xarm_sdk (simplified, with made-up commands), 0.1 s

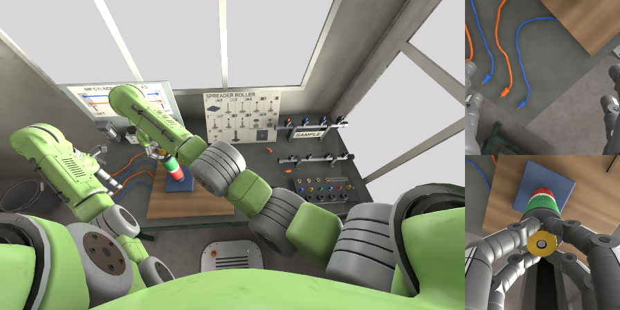R 479 247 291, 0 0 -100, 40 -92 0, 2, tips 19 -9 147, 18 9 146, -18 10 147, -18 -10 146. L 407 472 242, 4 -5 -100, -75 -66 0, 126, tips 18 74 147, 18 -74 147, -18 -74 147, -18 74 147. Base. Camera 103 -1 844, 53 -4 -85, -7 -100 0
right.set_servo_cartesian([479.4, 247.5, 291.4, -179.9, -0.1, 23.6])
right.set_gripper_position(14)
right.move_thumb(18.9, -9.4, 146.5)
right.move_index(18.4, 8.7, 145.7)
right.move_middle(-18.4, 9.8, 146.6)
right.move_ring(-18.4, -10.2, 146.1)
left.set_servo_cartesian([406.7, 471.8, 242.1, 180.0, -3.6, -48.8])
left.set_gripper_position(850)
left.move_thumb(18.4, 74.0, 146.6)
left.move_index(18.4, -74.1, 146.5)
left.move_middle(-18.4, -74.1, 146.5)
left.move_ring(-18.4, 74.1, 146.5)
base.move(0.0, 0.0, 0.0)

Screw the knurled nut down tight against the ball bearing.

right.set_servo_cartesian([479.5, 248.0, 291.6, -179.9, 0.0, 13.3])
right.set_gripper_position(10)
right.move_thumb(18.0, -8.4, 145.9)
right.move_middle(-18.4, 8.1, 146.2)
right.move_ring(-18.4, -9.6, 145.7)
left.set_servo_cartesian([406.8, 472.1, 242.2, 180.1, -3.6, -48.8])
base.move(0.0, -0.1, 0.0)
